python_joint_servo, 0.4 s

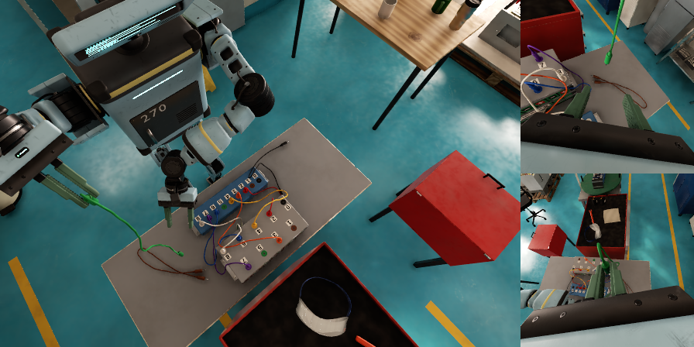R joints 150 49 -88 91 103 -91 31, 441 -262 701, 68 18 -71, 27 -96 2, 11. L joints 109 -6 -109 97 -131 53 -97, 425 -197 251, 53 -47 -70, -66 -75 0, 58. Torso joints 513. Base. Camera 734 -132 1149, -29 26 -92, 63 77 2
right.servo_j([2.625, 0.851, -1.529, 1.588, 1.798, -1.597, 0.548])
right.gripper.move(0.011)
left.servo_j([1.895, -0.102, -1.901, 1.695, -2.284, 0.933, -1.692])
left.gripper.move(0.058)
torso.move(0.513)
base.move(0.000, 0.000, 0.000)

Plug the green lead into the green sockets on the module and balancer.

right.servo_j([2.630, 0.836, -1.522, 1.560, 1.798, -1.609, 0.537])
right.gripper.move(0.000)
left.servo_j([1.894, -0.101, -1.902, 1.695, -2.284, 0.932, -1.691])
